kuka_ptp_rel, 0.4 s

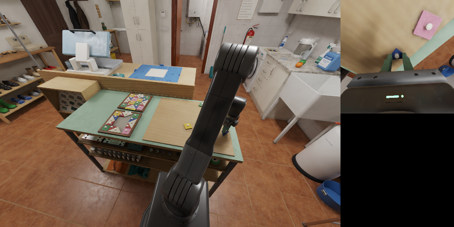R joints 22 45 86 0 49 -67, 506 -247 39, 0 0 -100, 71 -71 0, 28. Torso joints 478. Base. Head 11 42. Camera -86 15 666, 73 15 -67, 20 -98 0

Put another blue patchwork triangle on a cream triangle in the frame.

PTP_REL {A1 -0.01, A2 0.63, A3 0.18, A4 0.01, A5 -0.83, A6 0.01}
